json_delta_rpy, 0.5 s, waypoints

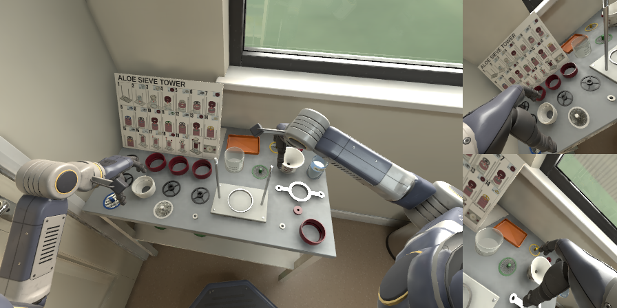R 509 -196 173, 0 0 -100, 98 -18 0, 94, tips 15 -8 124, 24 100 125, 6 102 125, -10 40 66, -21 39 60. L 433 254 159, 0 0 -100, -96 28 0, 94, tips 15 8 124, 24 -100 125, 6 -102 125, -10 -40 66, -22 -39 59. Base. Head -5 52. Camera 108 -7 683, 62 -6 -78, -9 -100 0

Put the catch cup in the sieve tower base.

{"right": {"position": {"x": 29.8, "y": 54.0, "z": -18.5}, "rotation": {"roll": 0.2, "pitch": -0.3, "yaw": 20.4}, "grip": 0.96, "thumb": {"thumb_x": 0.0, "thumb_y": 0.6, "thumb_z": -0.1}, "index": {"index_x": 0.1, "index_y": 0.1, "index_z": -0.1}, "middle": {"middle_x": 0.0, "middle_y": -1.7, "middle_z": 0.0}, "ring": {"ring_x": -0.6, "ring_y": -0.4, "ring_z": 0.5}, "little": {"little_x": 0.7, "little_y": -0.7, "little_z": 0.2}}, "left": {"position": {"x": 58.2, "y": 18.6, "z": -80.9}, "rotation": {"roll": -0.2, "pitch": 0.1, "yaw": -7.2}, "grip": 0.95, "thumb": {"thumb_x": 0.0, "thumb_y": -1.1, "thumb_z": 0.8}, "index": {"index_x": 0.1, "index_y": -0.1, "index_z": -0.1}, "middle": {"middle_x": 0.0, "middle_y": 1.7, "middle_z": 0.0}, "ring": {"ring_x": 0.2, "ring_y": 0.1, "ring_z": -0.1}, "little": {"little_x": 0.2, "little_y": 0.0, "little_z": -0.2}}, "base": {"forward": -0.1, "left": 0.0, "turn_left": 0.0}}
